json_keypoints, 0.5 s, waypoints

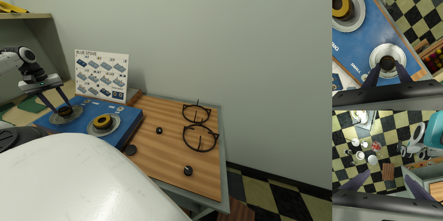R 220 -381 211, 0 0 -100, 0 100 0, 128. L 125 765 140, 0 0 -100, -99 13 0, 53. Base. Head 40 41. Camera 134 54 518, 57 48 -66, 64 -76 0
{"right": {"points": [220.3, -380.7, 330.8, 220.2, -454.7, 210.8, 220.3, -306.7, 210.8]}, "left": {"points": [124.6, 764.6, 260.5, 88.5, 769.3, 140.5, 160.6, 760.0, 140.5]}, "base": [0.0, 0.0, 0.000], "head": [0.700, 0.720]}

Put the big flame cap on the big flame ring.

{"left": {"points": [140.0, 714.5, 287.3, 103.2, 711.7, 167.4, 175.8, 707.3, 167.3]}}
